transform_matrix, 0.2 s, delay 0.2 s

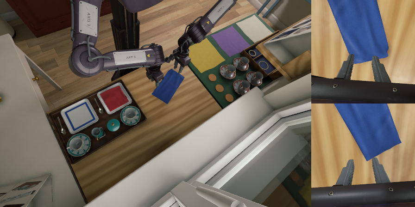R 344 -105 95, 17 5 -98, 98 -8 17, 36. L 356 74 95, 16 -7 -99, -98 9 -16, 36. Base. Camera 627 -450 886, -20 30 -93, 63 77 12
right matrix: 0.069 0.983 0.172 0.344 0.995 -0.079 0.054 -0.105 0.067 0.167 -0.984 0.095; gripper: 0.036
left matrix: -0.097 -0.983 0.156 0.356 -0.994 0.087 -0.071 0.074 0.056 -0.162 -0.985 0.095; gripper: 0.036
base: 0.000 0.000 0.000

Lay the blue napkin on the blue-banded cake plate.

right matrix: 0.290 0.946 0.148 0.337 0.951 -0.302 0.067 -0.090 0.108 0.121 -0.987 0.100
left matrix: -0.316 -0.946 0.078 0.381 -0.945 0.306 -0.116 0.066 0.086 -0.111 -0.990 0.100
